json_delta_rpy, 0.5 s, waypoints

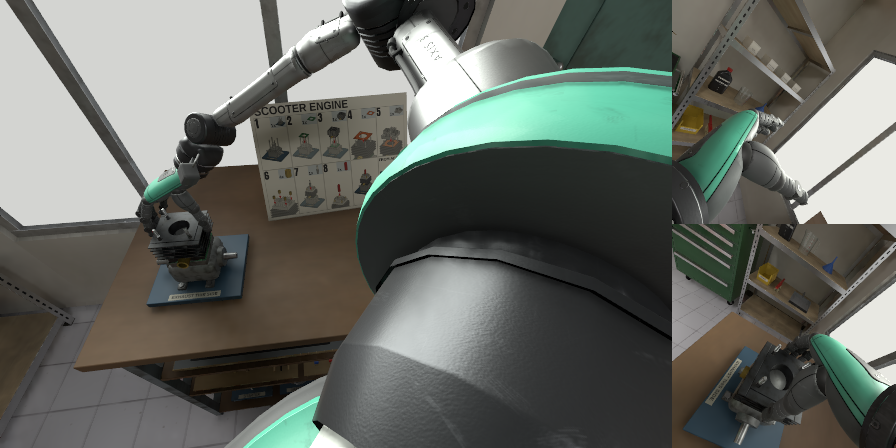R 525 -184 154, -6 14 -99, 73 69 5, 87, tips 15 -6 125, 21 97 125, 4 96 125, -13 96 122, -29 89 109. L 402 387 462, 63 -77 -10, -78 -61 -14, 96, tips 15 12 123, 21 -106 124, 4 -106 125, -13 -107 122, -28 -104 102. Base. Head -54 48. Camera 54 -64 584, 38 -55 -74, -81 -58 1

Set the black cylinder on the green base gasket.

{"right": {"position": {"x": -0.6, "y": 0.5, "z": 0.2}, "rotation": {"roll": 0.5, "pitch": 0.2, "yaw": 0.1}, "grip": 1.00, "thumb": {"thumb_x": -0.1, "thumb_y": -8.4, "thumb_z": -2.9}, "index": {"index_x": 0.1, "index_y": 9.7, "index_z": -1.3}, "middle": {"middle_x": -0.1, "middle_y": 10.8, "middle_z": -0.7}, "ring": {"ring_x": 0.1, "ring_y": 9.8, "ring_z": -1.1}, "little": {"little_x": 0.0, "little_y": 8.5, "little_z": -3.6}}, "left": {"position": {"x": -0.2, "y": -0.2, "z": -0.6}, "rotation": {"roll": 0.0, "pitch": 0.1, "yaw": 0.1}}, "base": {"forward": -0.5, "left": -0.2, "turn_left": 0.0}}
